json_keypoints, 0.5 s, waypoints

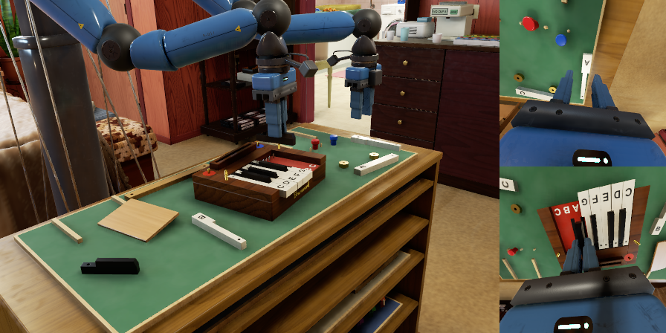R 614 25 142, 4 0 -100, 1 -100 0, 10. L 664 369 99, 1 -1 -100, 22 98 -1, 37. Base. Camera 1075 -720 423, -54 75 -38, 82 57 -5
{"right": {"points": [609.2, 24.7, 261.7, 613.4, 39.4, 141.7, 613.6, 9.9, 141.8]}, "left": {"points": [663.5, 369.9, 219.0, 670.7, 396.5, 98.8, 658.2, 341.1, 99.2]}, "base": [0.0, 0.0, 0.000]}

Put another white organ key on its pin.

{"right": {"points": [609.4, 23.9, 261.5, 613.7, 33.8, 141.6, 613.9, 13.8, 141.6]}, "left": {"points": [663.5, 379.6, 218.7, 667.9, 407.7, 98.7, 660.7, 351.4, 98.6]}, "base": [0.1, 0.1, 0.000]}
